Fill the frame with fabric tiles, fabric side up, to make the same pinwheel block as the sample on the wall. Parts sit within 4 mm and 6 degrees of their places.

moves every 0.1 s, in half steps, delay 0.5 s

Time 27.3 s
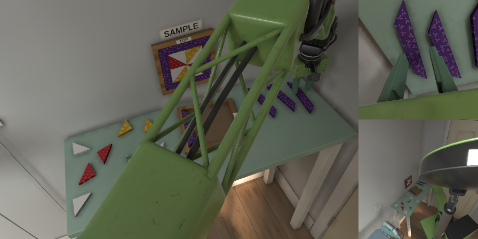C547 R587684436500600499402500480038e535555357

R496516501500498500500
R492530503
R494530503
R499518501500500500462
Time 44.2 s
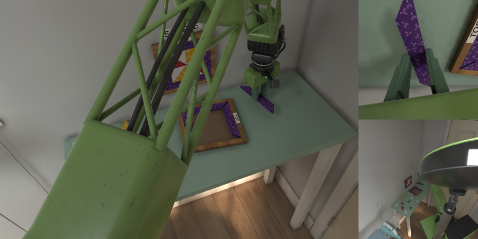C547 R543680427500600501420501439026e511527360

R418518429499436501500
R431524439500446500500
R450526454500460500500
R465520470499472501500
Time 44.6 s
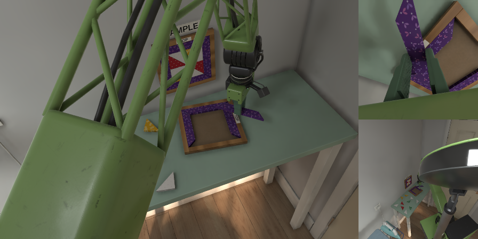C547 R523679409500600500464500407026e501514357

R481516482499484501500
R493510493500494500500
hold
hold
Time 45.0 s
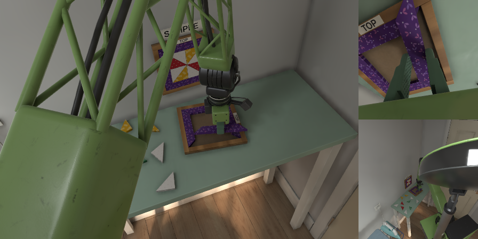C547 R507683396500600501505501400026e494511359

hold
R499502499500500494500
R499504499500500492500
R499508501501500493500
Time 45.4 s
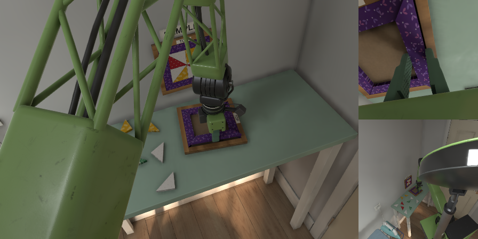C547 R505686394500600500513500401026e493513360

R501510501501500496500
R497506500
R496502499
R499504499499500504500
R499506499499500510500
